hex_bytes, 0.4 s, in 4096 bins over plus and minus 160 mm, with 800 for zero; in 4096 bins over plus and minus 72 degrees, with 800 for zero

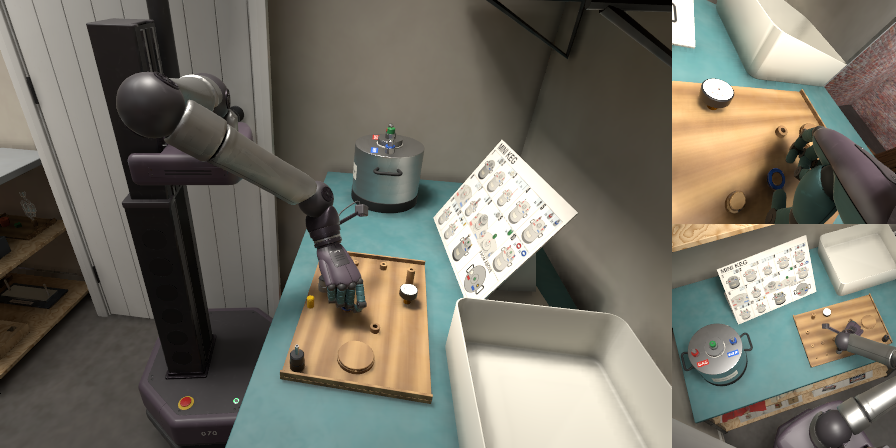R 43 587 646, 1 100 -2, 50 -3 -87, 21, tips 17 22 106, 17 72 108, 6 44 74, -10 40 66, -22 40 59. Base. Camera 1394, 2 51 86, 100 -4 0

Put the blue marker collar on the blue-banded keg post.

8057FE85A800800800C7A800800800800800800800800800800800800800800800800800800
